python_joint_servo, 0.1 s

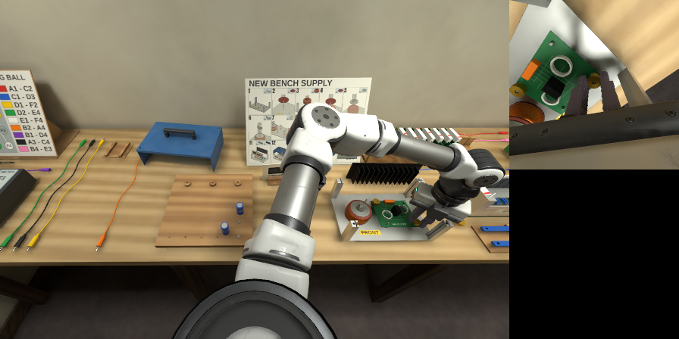R joints 13 98 104 88 81 77 -66, 562 -465 40, 0 1 -100, -54 -84 -1, 18. Torso joints 668. Base. Head 0 48. Camera 249 0 608, 67 0 -74, 0 -100 0
arm.servo_j([0.228, 1.714, 1.815, 1.531, 1.416, 1.342, -1.151])
arm.gripper.move(0.018)
torso.move(0.668)
base.move(0.000, 0.000, 0.000)
head.move(-0.001, 0.839)

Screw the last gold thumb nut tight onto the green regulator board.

arm.servo_j([0.226, 1.696, 1.795, 1.528, 1.438, 1.359, -0.638])
arm.gripper.move(0.000)
